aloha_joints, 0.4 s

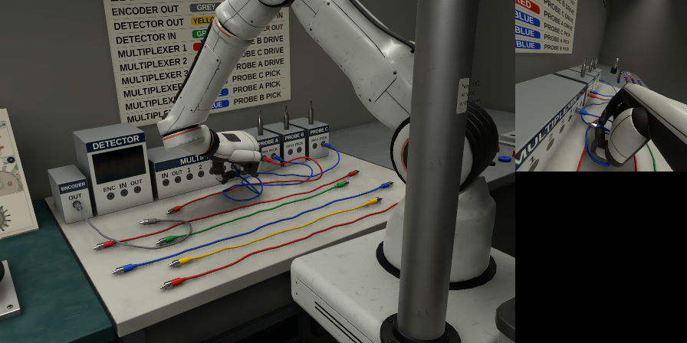R joints -22 41 100 -90 76 142, 696 22 45, 40 -24 -88, 2 -96 27, 0, tips 25 50 154, 26 77 156, 9 64 89, -14 61 79, -31 60 72. Torso joints 542. Base. Camera -376 525 482, 83 -44 -34, -48 -88 -4
[-0.388, 0.709, 1.746, -1.566, 1.323, 2.470, 0.00, 0.025, 0.050, 0.154, 0.026, 0.077, 0.156, 0.009, 0.064, 0.089, -0.014, 0.061, 0.079, -0.031, 0.060, 0.072, 0.542, 0.000, 0.000, 0.000]

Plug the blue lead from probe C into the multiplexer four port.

[-0.387, 0.755, 1.688, -1.565, 1.366, 2.452, 0.00, 0.025, 0.057, 0.151, 0.027, 0.071, 0.153, 0.009, 0.064, 0.089, -0.014, 0.060, 0.079, -0.030, 0.059, 0.073, 0.542, 0.000, 0.000, 0.000]
